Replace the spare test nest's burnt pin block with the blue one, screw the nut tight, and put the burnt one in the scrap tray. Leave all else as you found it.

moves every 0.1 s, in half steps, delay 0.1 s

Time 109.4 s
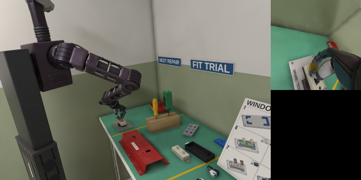C516 R460623525500600500551500586023t513521604i520555605m505556605r492534552l483533547e489547462

R499502502500388500500r500500498l500500498e531430503
R500500500500384500500
R499500502500384500500m500491497r500500498l500501498
R499500502500384500500
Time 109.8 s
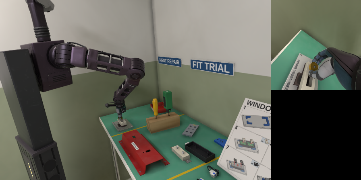C516 R460623525500600501478500598022t514520604i520555605m505556605r492534550l482533545e495534463

R499500502500384500500
R499500502498384499500i499492498r500501499l500501499e475468588
R499500502498384499500e472496567
R499500502498384499500e471522550
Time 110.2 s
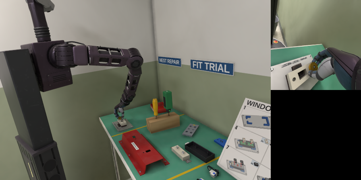C516 R460622525500600501414499552023t514520605i520555605m505555605r492534548l482535543e493523480

R499500502498384499500e469540542
R499502502498382499500t498520494r500501499e464550534
R499502502499384497500e460550538
R499502502499384497500
